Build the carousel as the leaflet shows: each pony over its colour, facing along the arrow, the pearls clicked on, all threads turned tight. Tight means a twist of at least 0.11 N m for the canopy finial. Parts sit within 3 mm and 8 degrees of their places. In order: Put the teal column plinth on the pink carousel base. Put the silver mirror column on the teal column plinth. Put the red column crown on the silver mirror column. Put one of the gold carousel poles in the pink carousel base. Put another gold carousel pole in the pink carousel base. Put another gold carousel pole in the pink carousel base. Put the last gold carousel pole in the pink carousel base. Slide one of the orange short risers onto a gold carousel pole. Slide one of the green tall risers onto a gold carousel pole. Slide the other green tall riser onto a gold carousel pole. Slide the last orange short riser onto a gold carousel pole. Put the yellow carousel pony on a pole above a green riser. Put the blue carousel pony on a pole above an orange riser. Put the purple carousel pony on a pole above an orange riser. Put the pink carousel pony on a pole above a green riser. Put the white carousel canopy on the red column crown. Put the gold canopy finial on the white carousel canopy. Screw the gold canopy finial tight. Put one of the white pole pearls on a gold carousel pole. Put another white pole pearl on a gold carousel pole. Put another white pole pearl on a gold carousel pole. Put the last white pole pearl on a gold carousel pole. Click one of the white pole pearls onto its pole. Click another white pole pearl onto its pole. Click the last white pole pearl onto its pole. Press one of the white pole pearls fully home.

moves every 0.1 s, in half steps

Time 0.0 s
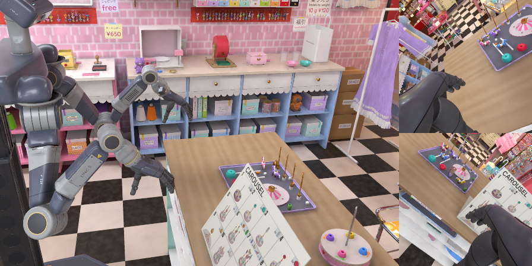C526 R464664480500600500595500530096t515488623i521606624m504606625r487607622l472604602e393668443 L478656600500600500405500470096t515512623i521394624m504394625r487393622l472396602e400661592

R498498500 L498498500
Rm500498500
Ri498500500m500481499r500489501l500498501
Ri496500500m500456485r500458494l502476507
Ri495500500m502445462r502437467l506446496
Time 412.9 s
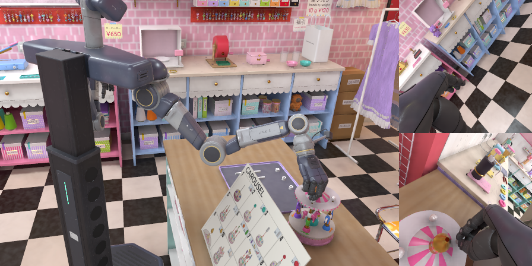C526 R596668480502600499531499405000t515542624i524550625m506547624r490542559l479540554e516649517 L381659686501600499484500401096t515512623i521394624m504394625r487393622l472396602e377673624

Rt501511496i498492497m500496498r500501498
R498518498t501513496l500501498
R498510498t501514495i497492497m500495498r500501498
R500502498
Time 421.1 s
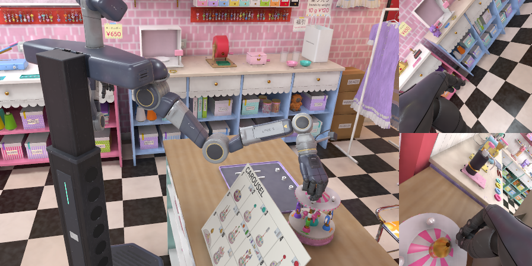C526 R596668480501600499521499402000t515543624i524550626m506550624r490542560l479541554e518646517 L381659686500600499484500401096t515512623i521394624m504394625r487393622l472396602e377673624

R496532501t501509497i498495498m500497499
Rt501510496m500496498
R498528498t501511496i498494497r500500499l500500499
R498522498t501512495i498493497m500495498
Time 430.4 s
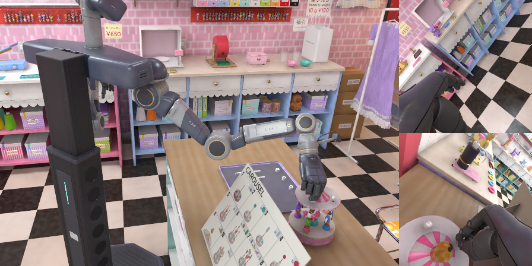C526 R596668480502600499508499400000t515542623i524549625m505548624r490542559l478541554e520644519 L381659686501600499484499401096t515512623i521394624m504394625r487393622l472396602e377673623

R498516498t501514495i497492497m500494497r500501498l500501498
R498506498
R498498500
R498496500t501514495r500501498l500500499
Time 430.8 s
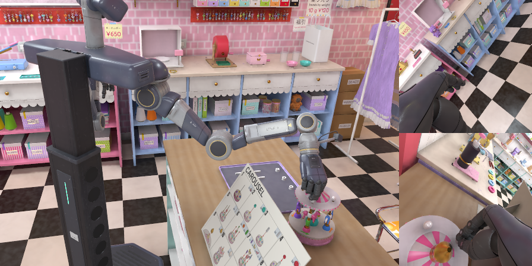C526 R596668480500600500507500400000t515542624i524548625m506548625r490543557l478542552e520643519 L382658686500600500484500401096t515512623i521394624m504394625r487393622l472396602e377673624

Rt501509497i498494498m500496498r500500499
R496498499t501506498i499496498m500498499r500499501l501499501
Rt501507498m499497499
Rt500505498i499500499m499500499r500499503l501499502
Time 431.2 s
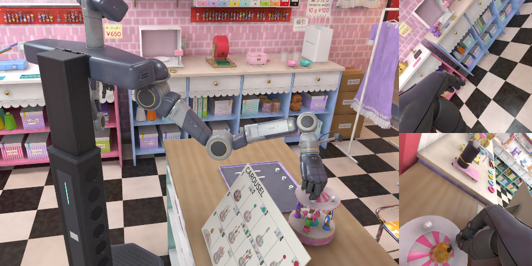C526 R595667480500600500507500400000t515541624i524547624m506548625r490542558l478541552e520643519 L382658686500600500484500401096t515512623i521394624m504394625r487393622l472396602e377673624

Rt500504499i499501500l501500502
Rt501503499i500503501m500502500l500500502
R498500500t501497500i501509502m501507501r500500502l500499503
Rt501491500i501514501m501513501l500499504
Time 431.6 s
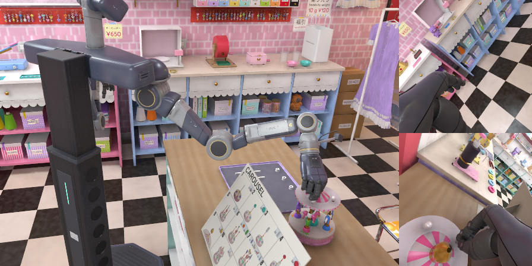C526 R596668480500600500507500400000t515540624i523549625m506550625r490541560l478540555e520643519 L382658686500600500484500401096t515512623i521394624m504394625r487393622l472396602e377673624

Rt500489500i501515501m500514501r500500502l500499504
Ri502517500m500513501r500500502l501499503
Ri500509499r500500502l501500502
Ri500502499m500502500r500500502
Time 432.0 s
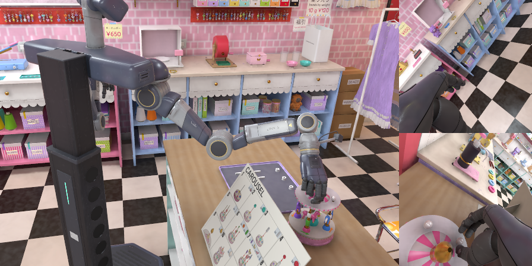C526 R596668480500600500507500400022t515530624i524567626m506566625r490541563l479539559e520643519 L382658686500600500484500401096t515512623i521394624m504394625r487393622l472396602e377673624

Rm500499500r500500502
R496498501i500498500
Rr500499501
R498500498r500499501
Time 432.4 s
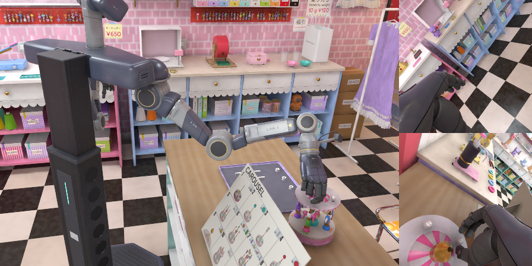C526 R595668480500600500507500400021t515529624i524565625m506565625r490541565l479539560e520643519 L382658686500600500484500401096t515512623i521394624m504394625r487393622l472396602e377673624

R498502498
R498502500
R496504501
R496504501
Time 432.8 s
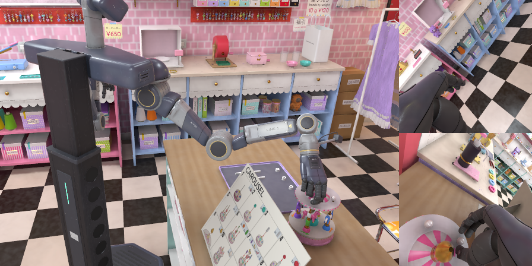C526 R596669480500600500507500400021t515529624i524565625m506565625r490540566l479539560e520644519 L382658686500600500484500401096t515512623i521394624m504394625r487393622l472396602e377673624

R496504501
R498504500
R498502500
hold
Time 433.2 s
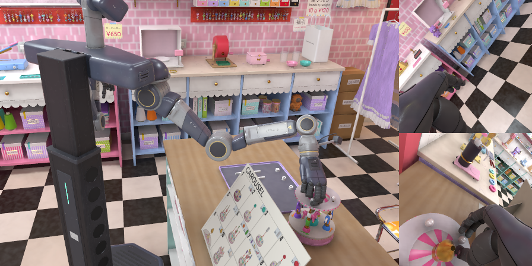C526 R596670480500600500507500400021t515529624i524565625m506565625r490540566l479539560e520644519 L382658686500600500484500401096t515512623i521394624m504394625r487393622l472396602e377673624

R496500501
hold
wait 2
Rt500504500i500495500m500495500
hold
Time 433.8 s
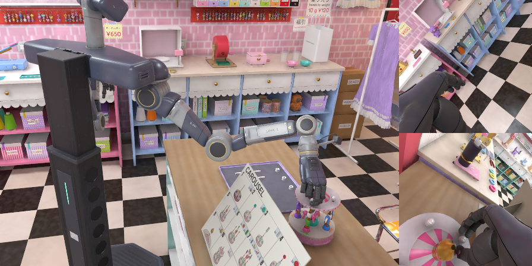C526 R595670480500600500507500400019t515530624i524564625m506564625r490540566l479539560e519644519 L382658686500600500484500401096t515512623i521394624m504394625r487393622l472396602e377673624

Rt500504500i500495500m500495500
Rt500504500i500495500m500495500
Rt500504500i500495500m500495500
Rt500504500m500494500
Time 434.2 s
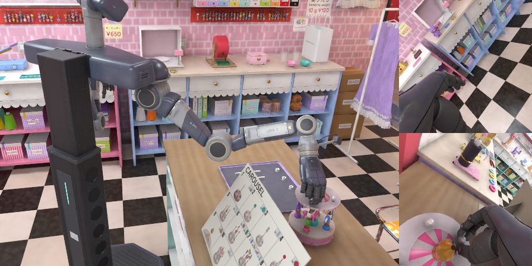C526 R595670480500600500507500400008t515535624i524558626m506558626r490540566l479539560e519644519 L382658686500600500484500401096t515512623i521394624m504394625r487393622l472396602e377673624

Rt500501500i499498499m500499499
Rt501504499i499497499m500498498r500500499l500500499
R498498500r500500497l500500497
R498494500
R496492501t500503499r500500497l500500497
